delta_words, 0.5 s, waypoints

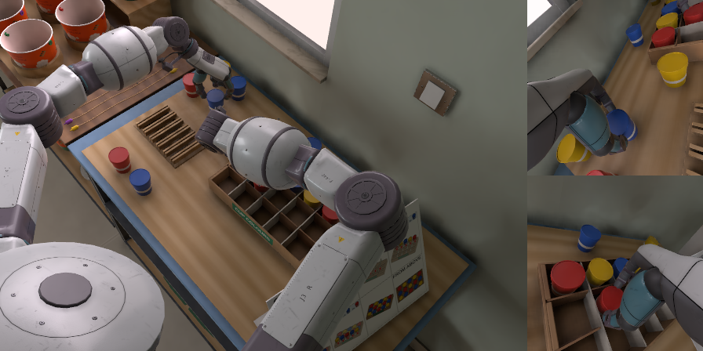R 26 1087 701, 0 100 0, 100 0 0, 31, tips 21 21 153, 22 90 155, 9 55 81. L -125 1090 1010, 0 100 0, -100 0 4, 32, tips 22 -21 153, 22 -93 154, 9 -54 88. Camera 1169, 2 84 54, 100 -2 0

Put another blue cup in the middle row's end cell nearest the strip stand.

R up 1 tipaway 0 open 2t500499500i500501500m500500501 L right 7 up 62 near 18 tipaway 0 close 15t500495499i501505499m500500493
